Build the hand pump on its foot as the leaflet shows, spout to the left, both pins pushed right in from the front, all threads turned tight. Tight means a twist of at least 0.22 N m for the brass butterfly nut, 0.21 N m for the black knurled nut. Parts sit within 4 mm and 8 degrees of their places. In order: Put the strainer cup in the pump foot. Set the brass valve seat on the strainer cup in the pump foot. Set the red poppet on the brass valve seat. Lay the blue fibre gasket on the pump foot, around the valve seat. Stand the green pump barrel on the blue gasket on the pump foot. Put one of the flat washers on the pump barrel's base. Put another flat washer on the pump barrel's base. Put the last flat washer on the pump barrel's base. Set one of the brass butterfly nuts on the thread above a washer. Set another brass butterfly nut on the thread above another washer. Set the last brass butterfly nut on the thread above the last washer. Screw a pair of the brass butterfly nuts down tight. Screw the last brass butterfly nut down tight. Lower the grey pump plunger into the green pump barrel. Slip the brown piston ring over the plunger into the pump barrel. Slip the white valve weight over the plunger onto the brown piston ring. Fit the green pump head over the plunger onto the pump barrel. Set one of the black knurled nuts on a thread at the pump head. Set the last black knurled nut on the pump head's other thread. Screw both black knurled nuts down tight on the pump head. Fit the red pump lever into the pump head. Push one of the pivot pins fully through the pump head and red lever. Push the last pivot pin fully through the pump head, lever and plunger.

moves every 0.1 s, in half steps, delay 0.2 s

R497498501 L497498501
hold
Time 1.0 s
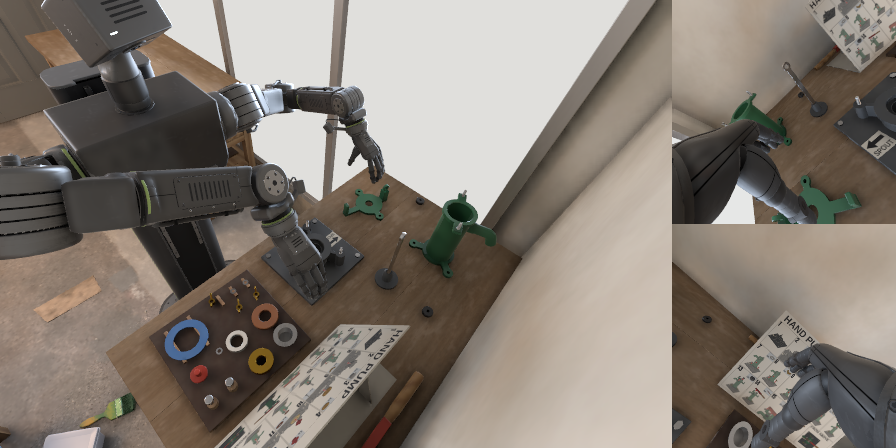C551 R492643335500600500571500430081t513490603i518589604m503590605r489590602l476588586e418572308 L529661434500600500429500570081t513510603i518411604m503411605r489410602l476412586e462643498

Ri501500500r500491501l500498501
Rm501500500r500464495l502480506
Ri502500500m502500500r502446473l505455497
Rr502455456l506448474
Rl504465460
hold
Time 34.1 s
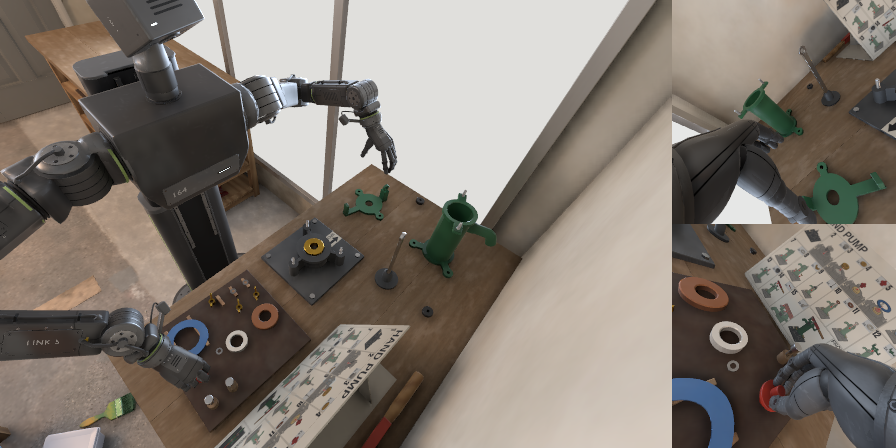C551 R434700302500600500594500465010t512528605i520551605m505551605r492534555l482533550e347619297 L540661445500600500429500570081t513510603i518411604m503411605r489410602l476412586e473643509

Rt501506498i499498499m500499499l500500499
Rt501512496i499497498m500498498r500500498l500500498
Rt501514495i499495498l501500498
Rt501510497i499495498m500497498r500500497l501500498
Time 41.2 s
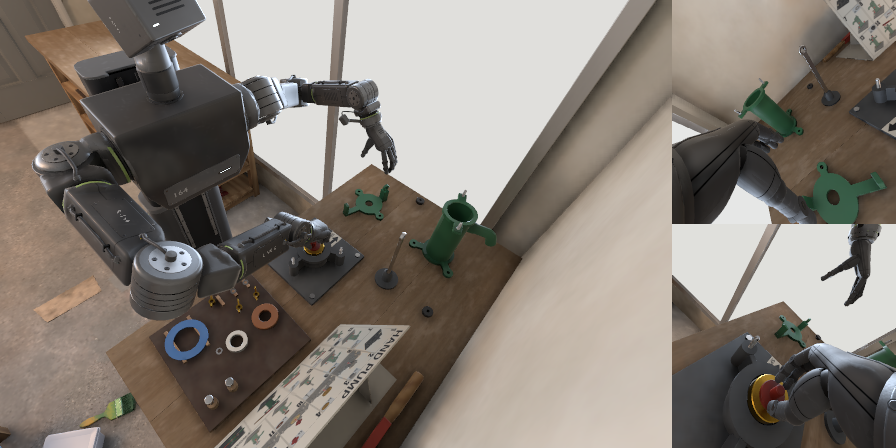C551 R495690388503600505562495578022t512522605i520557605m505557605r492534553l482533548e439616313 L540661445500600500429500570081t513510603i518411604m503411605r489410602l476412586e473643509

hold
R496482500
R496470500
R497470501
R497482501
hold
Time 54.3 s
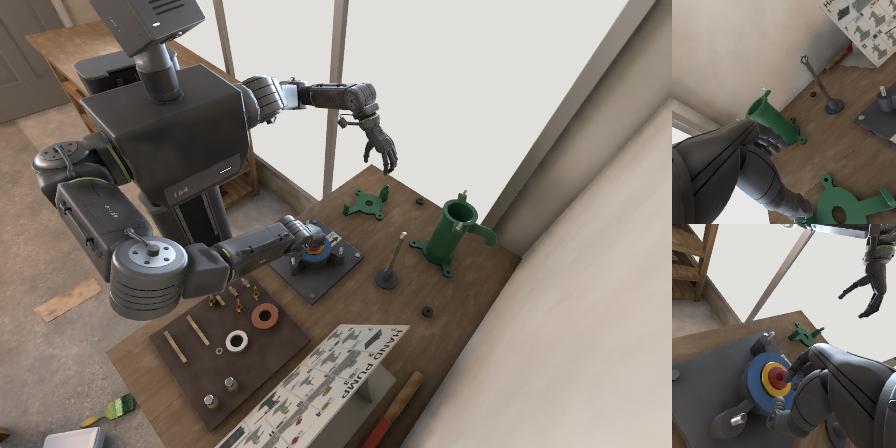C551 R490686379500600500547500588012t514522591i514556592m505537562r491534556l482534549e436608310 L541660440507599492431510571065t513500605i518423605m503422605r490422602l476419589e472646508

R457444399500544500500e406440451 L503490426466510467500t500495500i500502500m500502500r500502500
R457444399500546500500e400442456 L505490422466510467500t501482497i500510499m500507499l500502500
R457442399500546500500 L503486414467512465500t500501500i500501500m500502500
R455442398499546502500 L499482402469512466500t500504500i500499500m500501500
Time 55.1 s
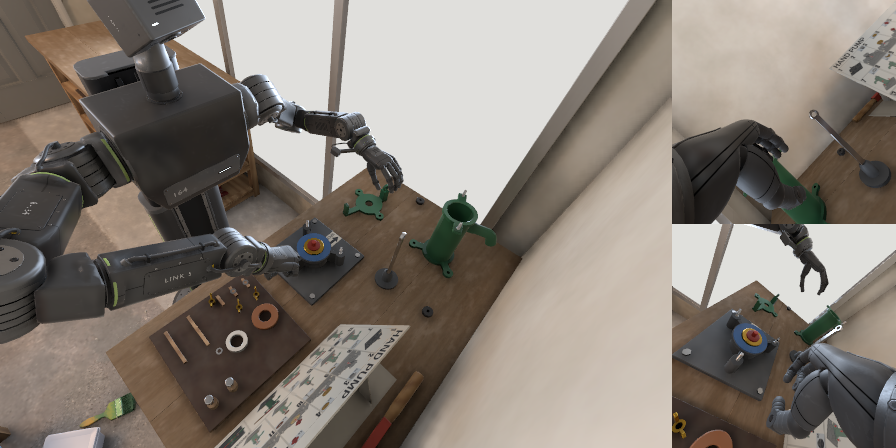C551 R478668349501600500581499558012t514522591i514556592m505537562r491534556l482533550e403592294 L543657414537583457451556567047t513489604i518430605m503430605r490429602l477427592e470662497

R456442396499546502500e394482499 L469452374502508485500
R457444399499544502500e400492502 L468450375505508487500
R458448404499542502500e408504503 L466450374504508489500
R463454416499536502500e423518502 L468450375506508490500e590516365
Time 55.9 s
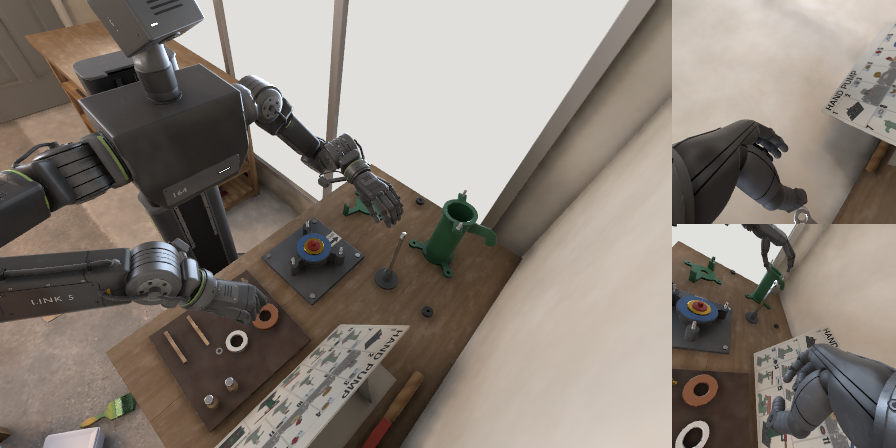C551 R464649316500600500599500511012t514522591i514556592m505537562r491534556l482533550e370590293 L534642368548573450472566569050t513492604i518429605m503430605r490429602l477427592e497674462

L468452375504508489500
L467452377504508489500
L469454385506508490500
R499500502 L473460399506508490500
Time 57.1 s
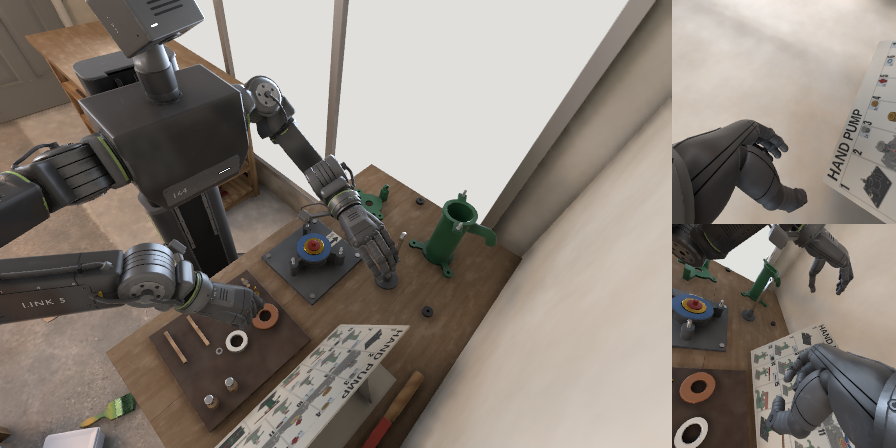C551 R463649314500600500600500510012t514522591i514556591m505537562r491534556l482533550e369590293 L524626328552569450486564576050t513492604i518429605m503430605r490429602l477427592e507666417

hold
R500498504 L500500504
hold
hold
R501500503
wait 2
Ri500501502m500500501
Rt501495507i499508509m500500510
Rt500483513i501519514m499509527
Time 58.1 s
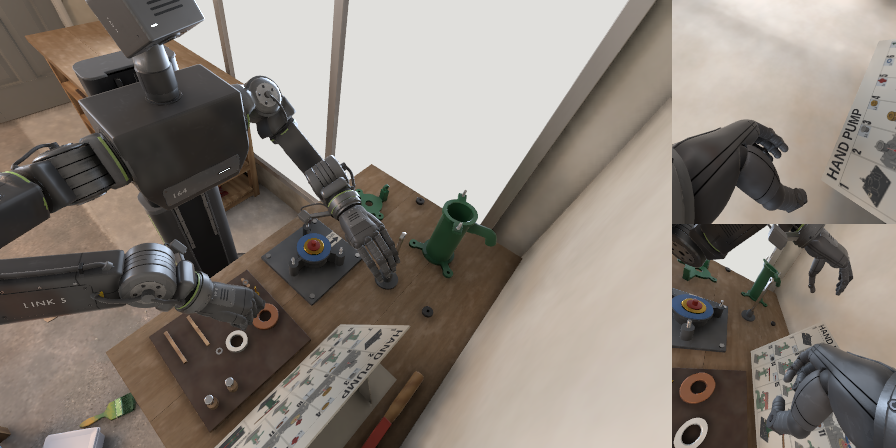C551 R463649314500600500600500510012t514522591i514556591m505537562r491534556l482533550e369590293 L524627328552570450486564576050t513492604i518429605m503430605r490429602l477427592e507666417

Rt501472513i504528511m499533540
Rt499473506m500551533
Rt498482500i505511500m501540517
Rt498492498i503505499m501525502
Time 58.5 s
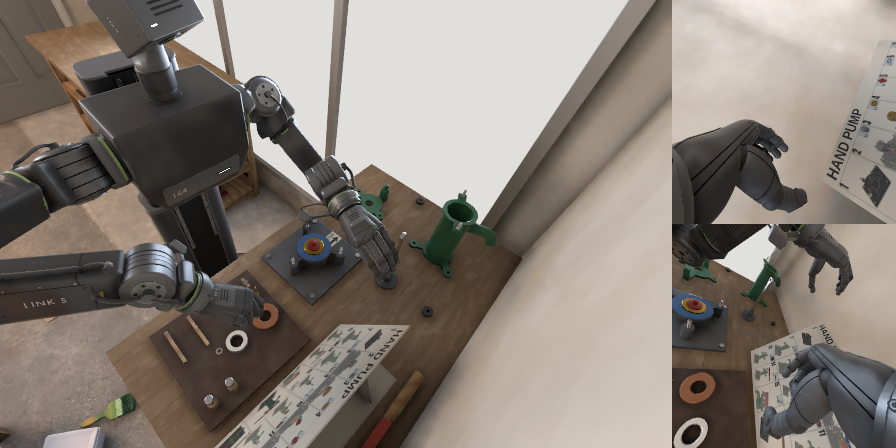C551 R463649314500600500600500510039t515508604i515575605m504544589r491534556l482533550e369590293 L524627328552569450486564576050t513492604i518429605m503430605r490429602l477427592e507666417

Rm501510499
hold
B502502503
B507509512
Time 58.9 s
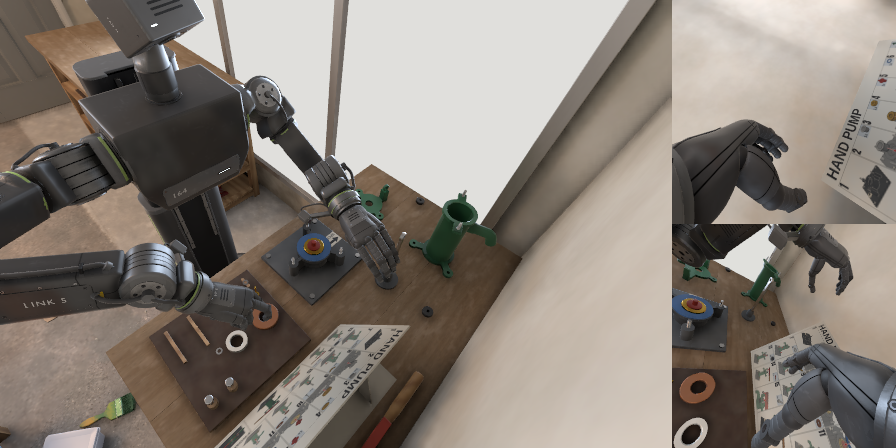C551 R463649314500600500600500510081t513490603i520587605m505587605r491534556l482533550e369590293 L524627328552569450486564576050t513492604i518429605m503430605r490429602l477427592e507666417

B514520524
B522531537
B528539548
B533546556
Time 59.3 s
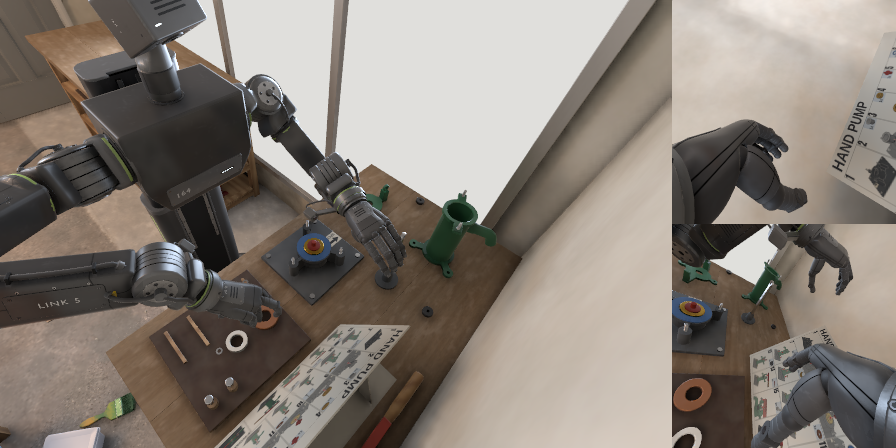C551 R470649316501600501599499513081t513489603i520588605m505589605r491534556l482533550e378590292 L530626332554569452484564575050t513492604i518429605m503430605r490429602l477427592e512666422

B535551562
B537554565
R495496504 B537554566
B536552563
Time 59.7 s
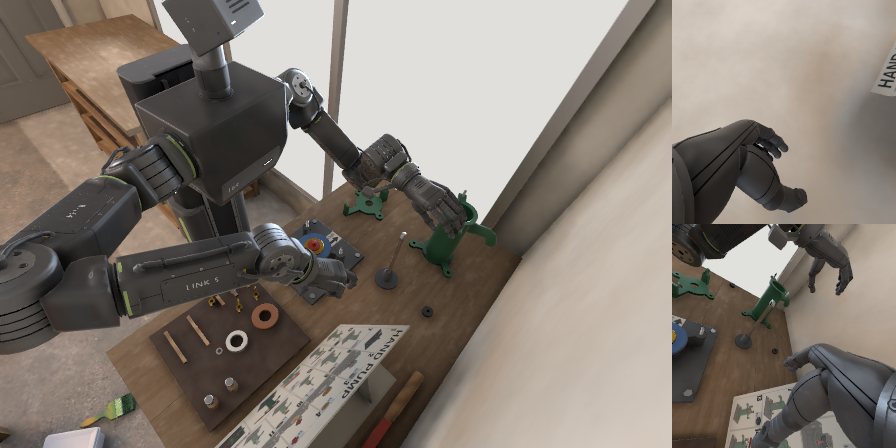C551 R508649333500600500596500528081t513489603i520588605m505589605r491534556l482533550e420590294 L566627358560570461472564572050t513492604i518429605m503430605r490429602l477427592e532666443

B532548558
L495496501 B528541550
B523532539
B516522527
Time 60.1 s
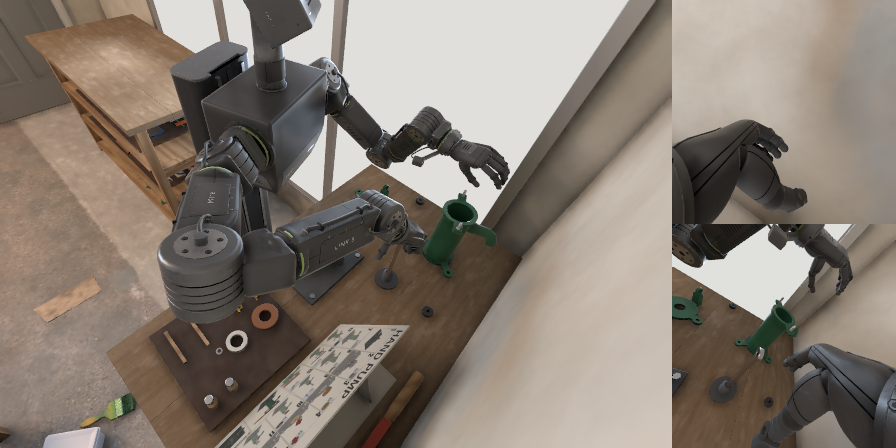C551 R543649356500600500590500544081t513489603i520588605m505589605r491534556l482533550e467590304 L596627390566570472461564566050t513492604i518429605m503430605r490429602l477427592e550666471

B508511514
hold
hold
hold
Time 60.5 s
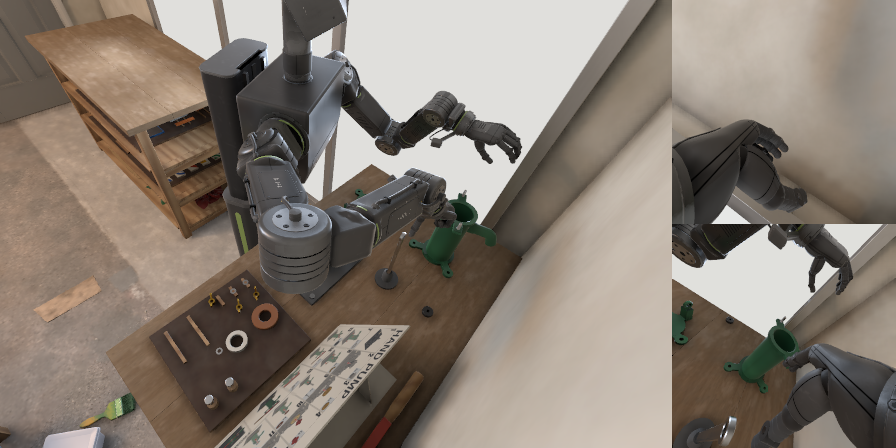C551 R564649374500600500585500553081t513489603i520588605m506589605r491534556l482533550e489590312 L613627414568570478454564561050t513492604i518429605m503430605r490429602l477427592e557666485

hold
hold
hold
hold
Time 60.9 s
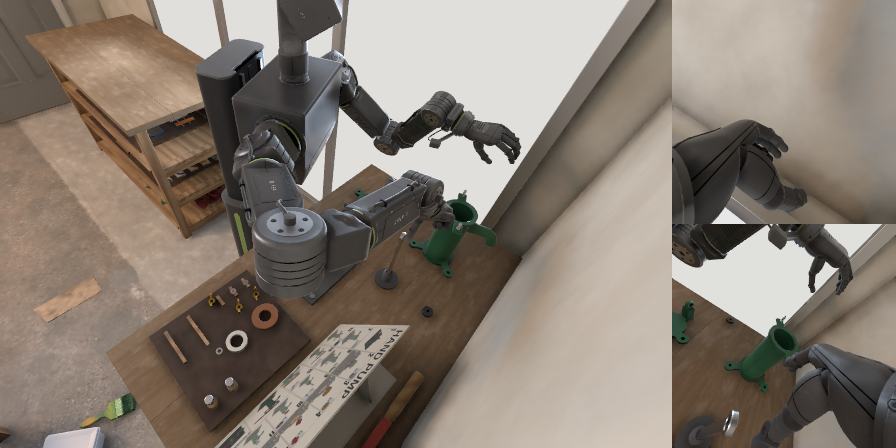C551 R563649373500600500585500553081t513489603i520588605m506589605r491534556l482533550e489590312 L612626412569569479454564562050t513492604i518429605m503430605r490429602l477427592e557666485

hold
R506486513497510498500t500503501i500497501m500497500 L498498487504510505500
R516476525494522499500t500509501i500491500m500491500 L503498471511518509500
R526464538489534498500t500511501i500488500m500488500 L506498457517528514500
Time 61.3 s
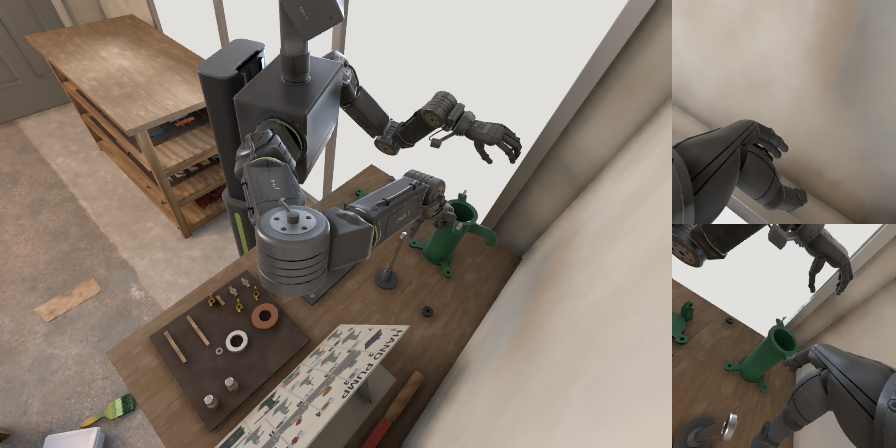C551 R563649373500600500585500553081t513489603i520588605m506589605r491534556l482533550e489590312 L612627413569569479454564562050t513492604i518429605m503430605r490429602l477427592e557666485

R532462544488540500500t500512500i500490499m500488500 L506496450521534516500e545442489
R535466548487542499500t500511500i500491500m500488500 L505496447520536518500e552430498
R537472551488544497500t500512500i500488500m500488500 L504500449521538519500e551424504
R539484557486544496500t500504500i500496500m500495500 L504508456521538519500e545426510
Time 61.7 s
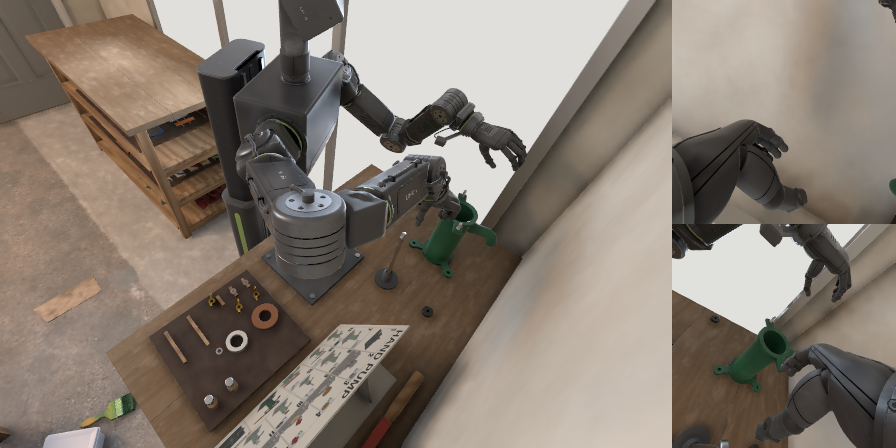C551 R567644378500600496592502539064t513500605i520576605m505578605r491534556l482533550e495584317 L613627406561576476459556572050t513492604i518429605m503430605r490429602l477427592e562660483

R542490559486544496500t500513499i500494499m500496499r500500499l501500499 L504518465521538519500e537432512
R544496560488544497500t500501500i500498500m500498500r501500500l501500500 L503530474521538519500e529440517
R493500496502494501500t500504500i500496500m500495500 L499502502500500500500
Rt500509499i500495500m500494500r500500499l500500499
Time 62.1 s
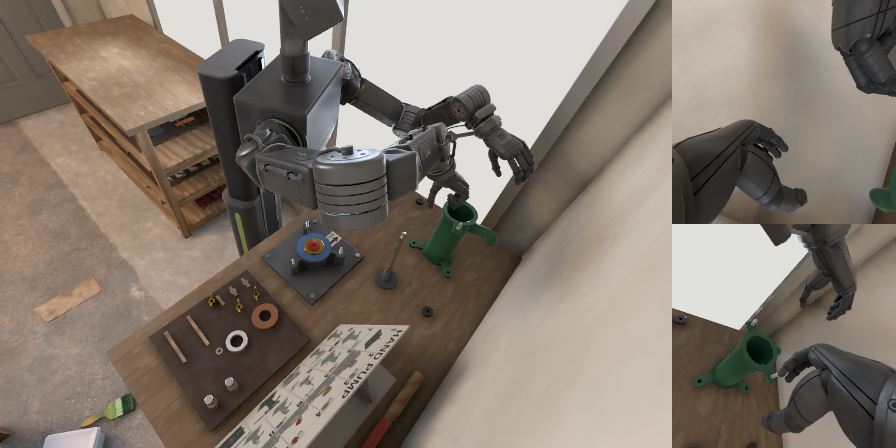C551 R574641386498599488599503514045t513510604i520568605m505568605r491534556l482533550e509575329 L613628398549584475469543585050t513492604i518429605m503430605r490429602l477427592e569649484

Rt502526494i499488498m500488497r500500497l500500498
Rt504538485i498480495m499482494
Rt504532485i499482495m499483494l501500498
Rt498481505i501509502m500508503r500500502l500500501
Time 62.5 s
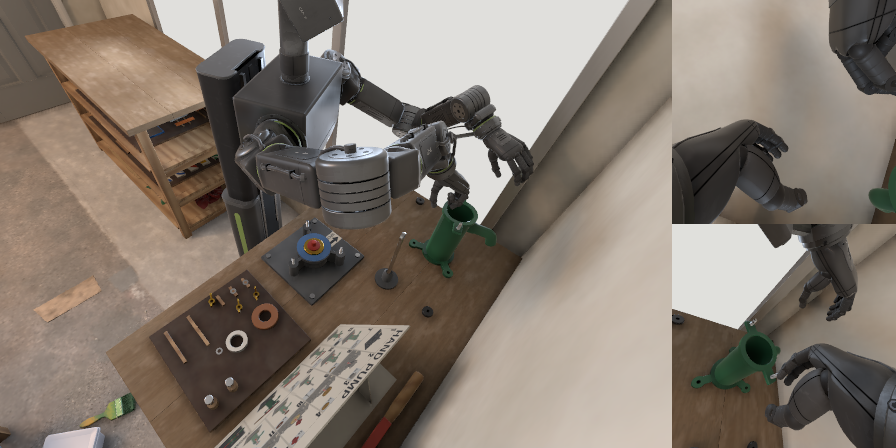C551 R573641385498599488599504515033t513518604i520563605m505563605r492534555l482533550e508576328 L613628398549584475469543585050t513492604i518429605m503430605r490429602l477427592e569649484

Rt497471509r500500502
hold
R499498502r500500501l500500501
Ri500502500m500502500
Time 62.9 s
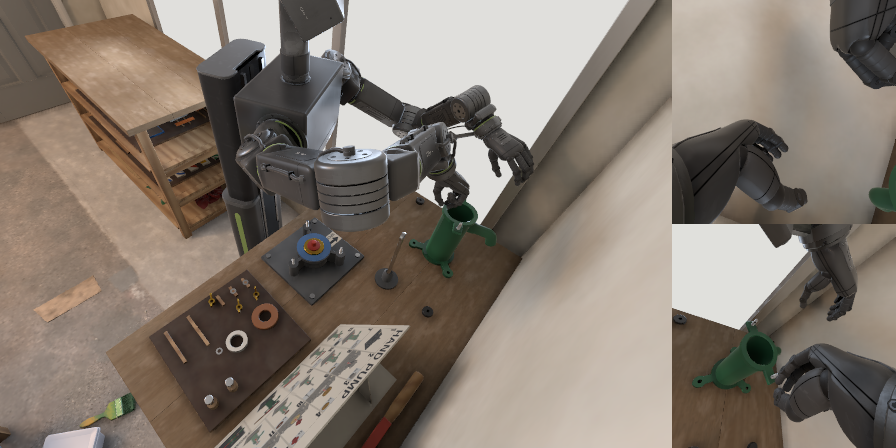C551 R573641385498599489598504517005t514536600i519554604m505553603r492534554l482533548e507576327 L613628398549584475469543585050t513492604i518429605m503430605r490429602l477427592e569649484

hold
hold
B500494503
B501481511
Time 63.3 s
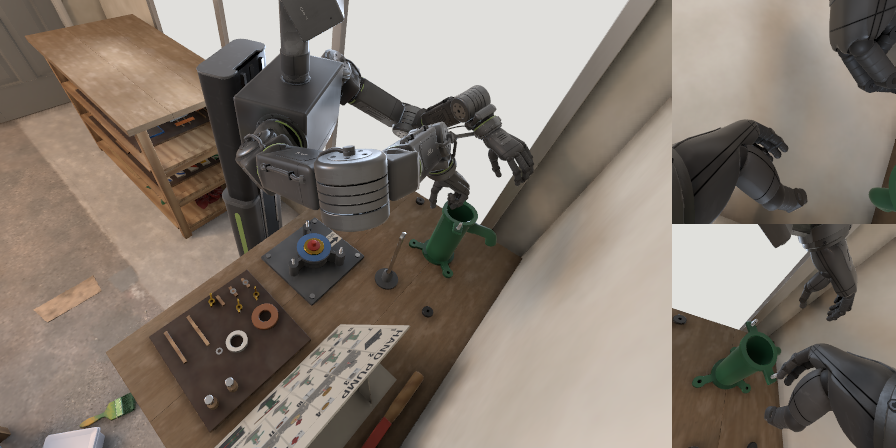C551 R573641385498599489598504517036t512515604i520563605m505564605r492534555l482533550e507576327 L613628398549584475469543585050t513492604i518429605m503430605r490429602l477427592e569649484

B503465521
R494500490501500498500 B504455527
L495498485 B504453527
B504459523
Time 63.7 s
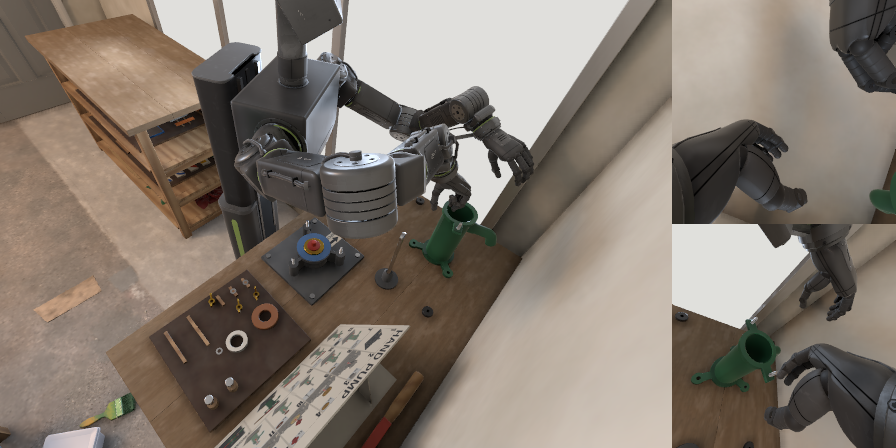C551 R573641383498599488598504520036t512515604i520564605m505564605r492534555l482533550e509576322 L613628398549584476467544584050t513492604i518429605m503430605r490429602l477427592e566649480

B503473516
B501489507
hold
B500507495
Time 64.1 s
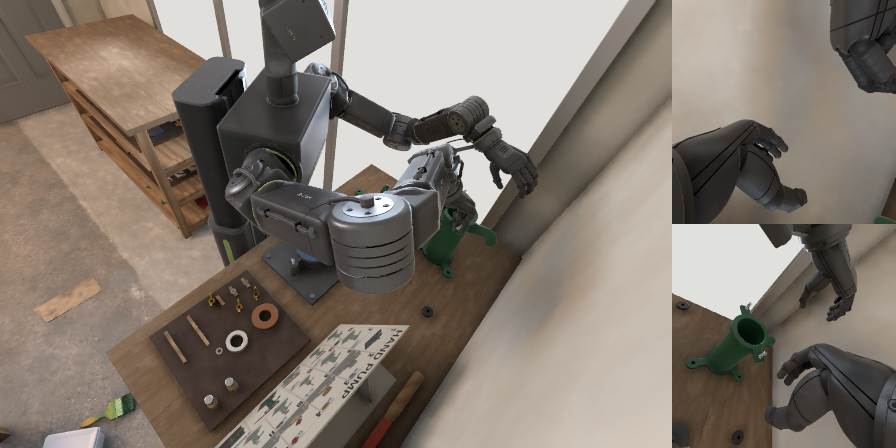C551 R572641372500599489596503526036t512515604i520564605m505564605r492534555l482533550e513576308 L611628389551584480461543582050t513492604i518429605m503430605r490429602l477427592e559649469

B500513490
hold
hold
hold
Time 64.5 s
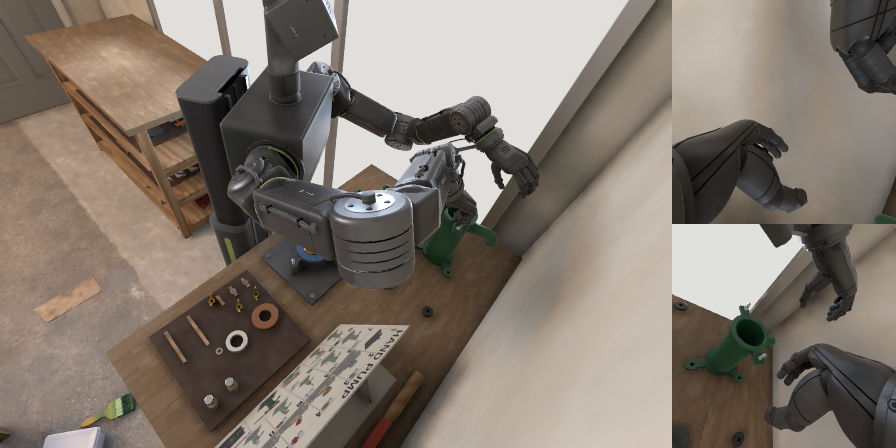C551 R573642372499599489597503525036t512515604i520564605m505564605r492534555l482533550e512576310 L612629388550584480462542582050t513492604i518429605m503430605r490429602l477427592e560649470

hold
hold
hold
hold
